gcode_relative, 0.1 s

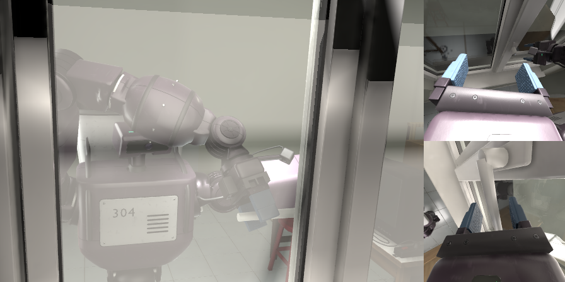R 524 181 1364, 61 26 -75, 77 1 63, 54. L 390 409 1532, 88 -23 -41, -27 -96 -4, 94. Camera 1234 -126 1685, -94 27 -23, 27 96 4

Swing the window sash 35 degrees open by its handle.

T1 G91 G1 X1.8 Y0.2 Z-1.3
